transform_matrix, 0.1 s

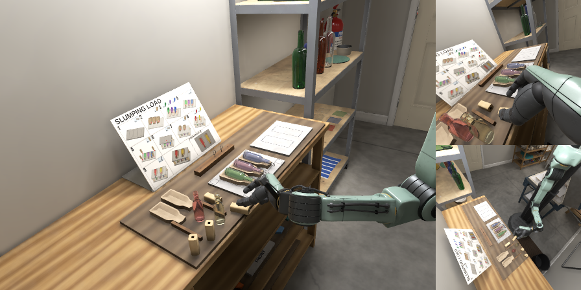R 568 131 78, 82 7 -57, 9 -100 0, 22, tips 19 28 149, 20 85 150, 8 52 89, -13 48 79. Base. Camera 219 786 697, 47 -73 -50, -86 -49 -10
matrix: 0.567 0.094 0.819 0.568 0.057 -0.996 0.075 0.131 0.822 0.005 -0.569 0.078; gripper: 0.022; thumb: 0.019 0.028 0.149; index: 0.020 0.085 0.150; middle: 0.008 0.052 0.089; ring: -0.013 0.048 0.079
base: 0.000 0.000 0.000

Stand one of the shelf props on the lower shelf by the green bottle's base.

matrix: 0.572 0.103 0.814 0.568 0.060 -0.995 0.084 0.132 0.818 0.001 -0.575 0.067; gripper: 0.019; thumb: 0.019 0.031 0.149; index: 0.020 0.082 0.150; middle: 0.008 0.053 0.089
